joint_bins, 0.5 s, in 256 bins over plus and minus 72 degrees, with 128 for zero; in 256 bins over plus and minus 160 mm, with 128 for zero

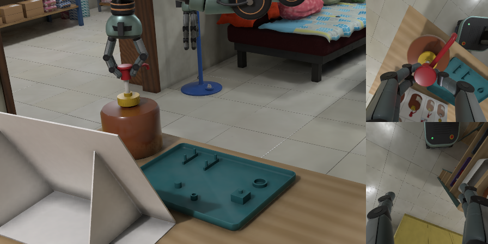R joints 15 -6 98 -7 -113 -91, 486 -203 200, 0 0 -100, 0 100 0, 126, tips 0 -75 146, 12 74 147, -12 74 147. L joints 36 -8 68 -7 -102 5, 609 175 219, 6 1 -100, -100 -4 -6, 18, tips 0 17 145, 12 -18 146, -12 -17 146. Torso joints 931. Base. Camera 238 1530 645, 16 -91 -38, -99 -14 -7

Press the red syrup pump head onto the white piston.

128 128 127 128 128 128 255 128 128 128 128 128 128 128 128 128 128 129 124 129 132 128 6 128 128 128 128 128 128 128 128 128 128 128 128 128
